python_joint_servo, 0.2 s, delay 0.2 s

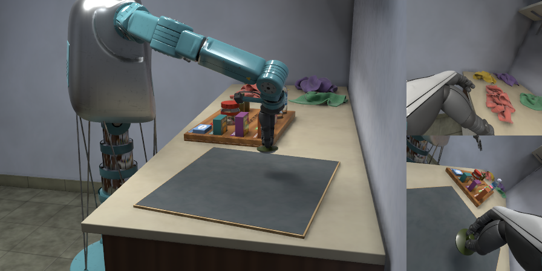R joints 46 86 -62 58 138 -74 -105, 350 -595 103, 0 0 -100, 47 88 0, 7, tips 14 34 124, 24 55 126, 6 56 125. L joints -32 48 35 136 26 -50 105, 428 429 218, 71 -41 -57, -50 -87 0, 91, tips 15 6 124, 21 -99 125, 4 -100 125. Torso joints 324. Base. Camera -186 -1720 484, 28 92 -28, 95 -30 -2
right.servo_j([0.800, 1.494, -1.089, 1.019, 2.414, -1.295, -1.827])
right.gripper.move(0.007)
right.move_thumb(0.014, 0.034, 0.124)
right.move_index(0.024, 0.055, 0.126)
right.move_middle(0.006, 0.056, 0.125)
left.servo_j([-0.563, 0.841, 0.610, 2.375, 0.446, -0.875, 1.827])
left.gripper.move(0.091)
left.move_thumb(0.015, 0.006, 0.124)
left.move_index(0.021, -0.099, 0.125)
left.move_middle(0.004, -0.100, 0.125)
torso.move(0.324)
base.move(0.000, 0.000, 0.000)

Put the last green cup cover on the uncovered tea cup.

right.servo_j([0.859, 1.525, -1.020, 1.346, 2.291, -1.297, -1.659])
right.gripper.move(0.000)
right.move_thumb(0.017, 0.048, 0.120)
right.move_index(0.022, 0.046, 0.123)
right.move_middle(0.006, 0.051, 0.122)
left.servo_j([-0.562, 0.842, 0.609, 2.375, 0.446, -0.875, 1.827])
left.move_thumb(0.014, 0.006, 0.124)
left.move_index(0.021, -0.100, 0.125)
